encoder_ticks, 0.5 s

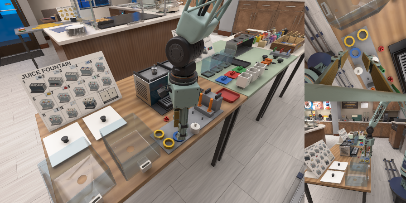R joints 15 33 121 0 25 -48, 643 -167 63, 0 0 -100, 53 -85 0, 62. Torso joints 23. Base. Camera 518 269 558, 39 -69 -61, -89 -45 -6
2223,2429,3430,2051,2335,1504,62,23,0,0,2048

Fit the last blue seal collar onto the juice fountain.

2223,2455,3437,2052,2301,1504,62,23,0,0,2048
